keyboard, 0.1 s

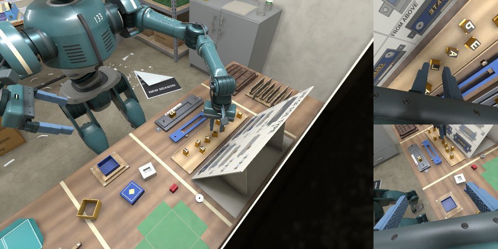R -326 394 369, 65 67 34, 46 0 -89, 110. L 118 619 507, 0 100 -1, -98 0 21, 26. Base. Camera 1534, 0 76 65, 100 0 0

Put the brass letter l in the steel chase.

L> f5
